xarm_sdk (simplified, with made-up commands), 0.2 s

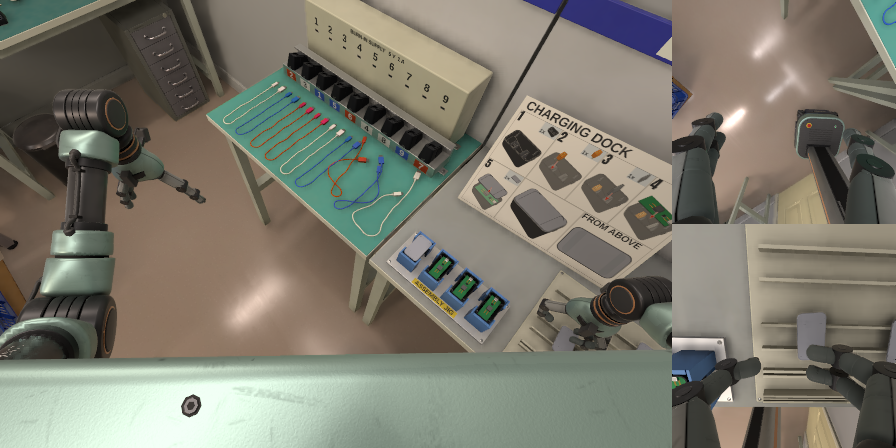R 259 -513 871, -1 -1 -100, -66 -75 2, 44, tips 0 -31 130, 12 29 131, -12 29 131. L 506 359 1050, 0 0 -100, 0 -100 0, 126, tips 0 75 145, 12 -74 147, -12 -74 147. Base. Camera 118 -2 1645, 47 -1 -88, -1 -100 0
right.set_servo_cartesian([259.2, -513.5, 871.0, 178.9, 0.0, -41.1])
right.set_gripper_position(293)
right.move_thumb(0.0, -31.2, 129.8)
right.move_index(11.5, 29.5, 130.7)
right.move_middle(-11.5, 29.3, 130.8)
left.set_servo_cartesian([505.7, 359.4, 1049.9, 180.0, 0.1, 0.0])
left.set_gripper_position(850)
left.move_thumb(0.0, 75.1, 145.4)
left.move_index(11.5, -74.1, 146.5)
left.move_middle(-11.5, -74.1, 146.5)
base.move(0.0, 0.0, 0.0)

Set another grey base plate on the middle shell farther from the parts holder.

right.set_servo_cartesian([238.9, -542.9, 851.9, 178.9, 0.1, -40.6])
right.set_gripper_position(294)
right.move_thumb(0.0, -31.3, 129.9)
right.move_index(11.5, 29.6, 130.6)
right.move_middle(-11.5, 29.4, 130.7)
left.set_servo_cartesian([505.6, 359.2, 1050.0, 180.0, 0.2, 0.0])
base.move(0.0, 0.2, 0.0)
